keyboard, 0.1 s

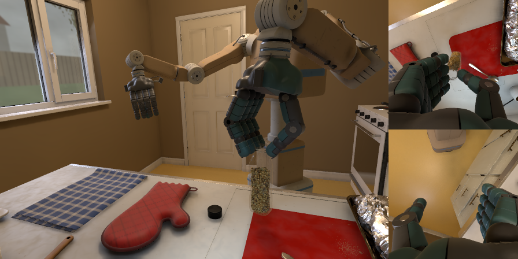R -241 155 1125, 16 98 -14, 17 -17 -97, 138, tips 0 -84 181, 43 79 184, 14 79 184, -14 79 184, -43 79 184. L 141 147 480, -11 99 0, 79 9 -61, 19, tips 0 23 179, 43 -21 183, 14 -21 183, -14 -21 183, -43 -21 183. Camera 1259, -1 22 98, 100 5 0

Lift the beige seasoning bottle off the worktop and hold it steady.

R> d3 f1 s7 k1 e3 l3 x19 thumb 0 3 0 index 0 -4 0 middle 0 -4 0 ring 0 -4 0 little 0 -4 0 L> a11 r3 w14 i1 e2 j1 x14
